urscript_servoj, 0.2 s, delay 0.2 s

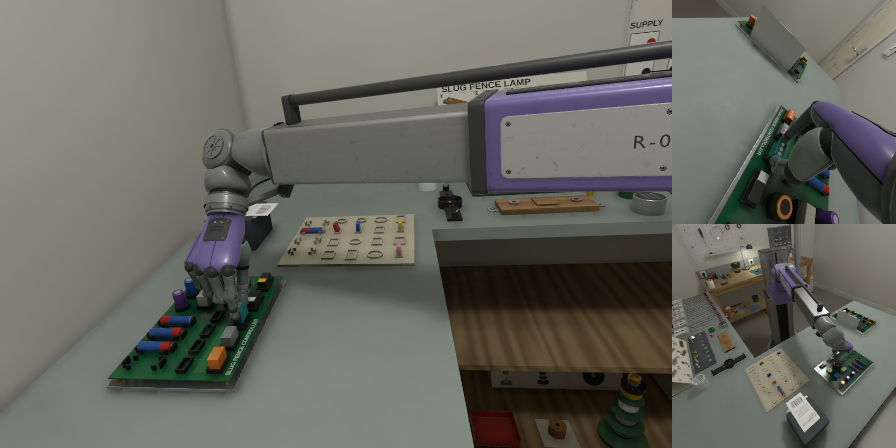R joints 7 86 249 35 -99 -109, 735 19 52, 0 0 -100, -23 97 0, 4, tips 15 30 122, 15 65 123, 7 32 71, -8 28 65, -17 31 57. Torso joints 649. Base. Camera 380 432 376, 37 -85 -38, -93 -36 -10
servoj([0.1197, 1.5080, 0.249, 0.6101, -1.7236, -1.8947])
rq_move(244)
set_thumb([0.015, 0.030, 0.122])
set_index([0.015, 0.065, 0.123])
set_middle([0.007, 0.032, 0.071])
set_ring([-0.008, 0.028, 0.065])
set_little([-0.017, 0.031, 0.057])
set_torso([0.649])
set_base([0.000, 0.000, 0.0000])

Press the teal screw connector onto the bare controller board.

servoj([0.1249, 1.4920, 0.251, 0.6331, -1.7187, -1.9069])
rq_move(255)
set_thumb([0.017, 0.045, 0.116])
set_index([0.018, 0.049, 0.119])
set_ring([-0.008, 0.028, 0.064])
set_base([0.000, 0.000, -0.0002])
